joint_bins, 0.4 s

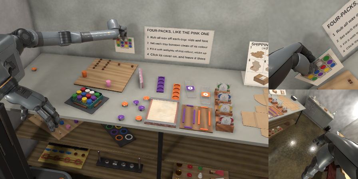R joints 37 126 -17 127 108 -57 37, 495 -340 1316, 0 0 -100, 100 0 0, 96, tips 17 -13 122, 29 106 123, 6 107 125, -18 107 121. L joints 29 64 -10 38 15 -56 66, 485 862 1059, 2 26 -96, -12 -96 -27, 0, tips 17 -39 123, 24 -53 124, 6 -52 124, -14 -43 56. Torso joints 769. Base. Camera 935 -900 1883, -17 79 -58, 98 19 -3

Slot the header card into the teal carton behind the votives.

127 126 129 127 127 127 128 255 128 128 128 128 128 128 128 128 128 128 128 128 48 126 171 239 125 79 148 0 128 128 128 128 128 128 128 128 128 128 128 128 128 128 128 128
